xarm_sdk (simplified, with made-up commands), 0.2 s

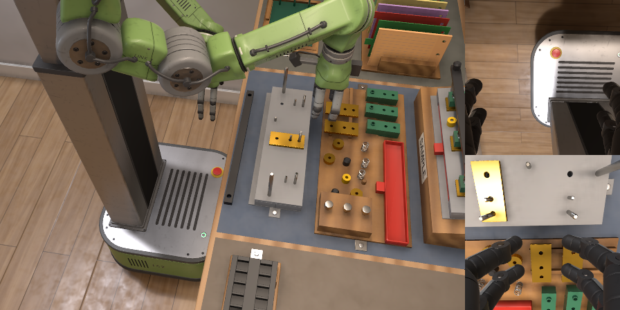R 443 -59 907, -1 -1 -100, 0 100 -1, 42, tips 18 -29 147, 18 29 146, -18 30 147, -18 -30 147. L 127 180 602, 0 0 -100, 0 -100 0, 126, tips 18 74 147, 18 -74 147, -18 -74 147, -18 74 147. Base. Camera 357 -750 1692, -10 55 -83, 99 17 -1
right.set_servo_cartesian([442.6, -58.7, 907.4, -179.7, -0.5, -179.7])
right.set_gripper_position(285)
right.move_thumb(18.4, -29.2, 146.9)
right.move_index(18.4, 29.1, 146.1)
right.move_middle(-18.4, 29.5, 146.9)
right.move_ring(-18.4, -29.6, 146.9)
left.set_servo_cartesian([126.7, 179.6, 602.5, -180.0, 0.1, 0.0])
left.set_gripper_position(850)
left.move_thumb(18.4, 74.0, 146.6)
left.move_index(18.4, -74.1, 146.5)
left.move_middle(-18.4, -74.1, 146.5)
left.move_ring(-18.4, 74.1, 146.5)
base.move(0.0, 0.0, 0.0)

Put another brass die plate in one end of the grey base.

right.set_servo_cartesian([482.2, -27.1, 889.3, -180.0, 0.0, -179.8])
right.move_thumb(18.3, -29.2, 147.0)
right.move_index(18.4, 28.5, 146.1)
right.move_middle(-18.4, 29.4, 147.0)
right.move_ring(-18.4, -29.5, 147.0)
left.set_servo_cartesian([126.5, 179.5, 602.4, -180.0, 0.1, 0.0])
base.move(-0.1, 0.0, 0.0)
